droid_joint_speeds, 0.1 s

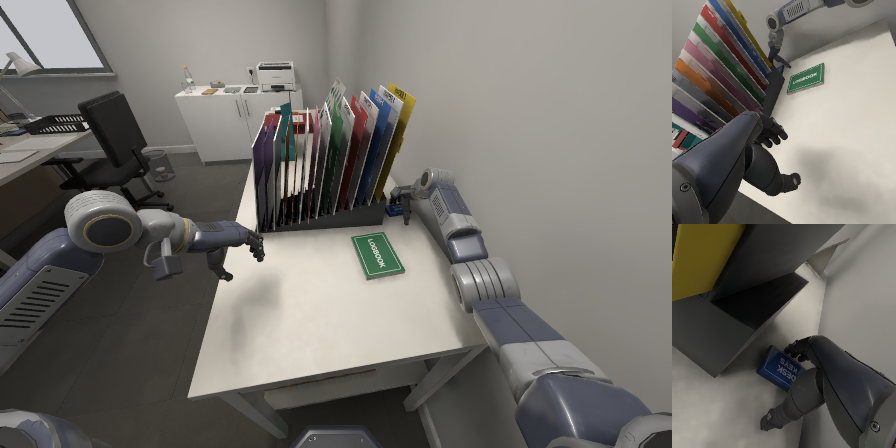R joints 11 72 -22 25 32 -55 -19, 775 -231 815, 7 -2 -100, 97 25 7, 96, tips 15 -12 123, 21 105 124, 4 106 125, -13 106 122, -28 104 102. L joints 73 76 -66 117 91 -76 -5, 422 202 941, 6 -6 -100, -70 71 -9, 56, tips 15 -12 124, 21 -82 126, 4 -82 125, -12 -83 122, -27 -84 109. Torso joints 460. Base. Head 0 41. Camera 118 1 1329, 75 0 -66, 0 -100 0

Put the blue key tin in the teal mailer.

[0.06, -0.16, -0.04, 0.35, -0.09, -0.18, 0.16, 0.24, 0.000, 0.030, 0.000, 0.000, 0.000, 0.000, 0.000, -0.035, 0.000, 0.000, -0.030, 0.000, 0.005, -0.025, 0.010, -0.01, 0.00, -0.01, -0.01, 0.00, 0.00, 0.00, 0.42, 0.000, 0.000, 0.000, 0.000, 0.000, 0.000, 0.000, 0.000, 0.000, 0.000, 0.000, 0.000, 0.000, 0.000, 0.000, 0.000, 0.000, 0.000, 0.00, 0.00, 0.00]
